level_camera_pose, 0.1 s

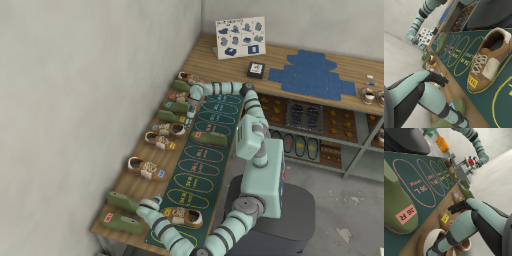R -5 1230 1243, -18 98 5, -29 0 -96, 81, tips 13 -11 103, 18 89 104, 4 89 106. L -154 1229 678, -18 98 7, -31 1 -95, 81, tips 13 8 104, 18 -87 105, 3 -87 105. Base. Camera 1348, 1 72 70, 100 -1 0
R499807561482598505471500404081t500500500i500500500m500500500 L461807419482598507469501405081t500500500i500500500m500500500 B500500500

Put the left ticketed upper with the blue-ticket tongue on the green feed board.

R488808564481598506471500404081t500499500 L449807417481598507469501405081t500499500
